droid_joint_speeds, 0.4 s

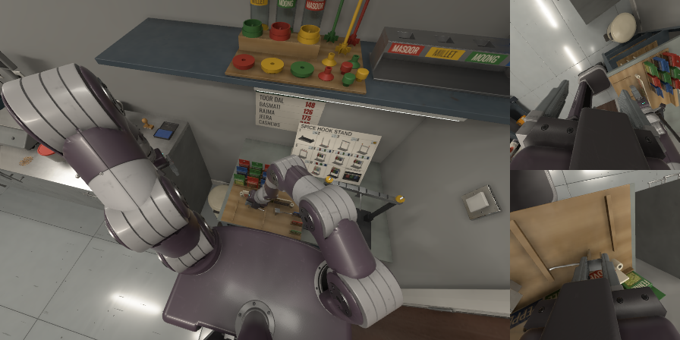R joints -37 71 32 69 -68 -20 -70, 364 129 60, 2 41 -91, 6 91 42, 26. L joints 50 4 25 117 0 33 -1, 254 423 391, 0 1 -100, 76 -65 0, 94. Torso joints 968. Base. Camera 9 19 980, 52 12 -85, 24 -97 0

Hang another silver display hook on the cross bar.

[0.02, -0.68, 0.41, 0.31, 0.39, 0.05, -0.31, 1.00, 0.00, -0.01, 0.00, 0.01, 0.00, 0.00, 0.00, 0.00, 0.000, 0.000, 0.000, 0.000]
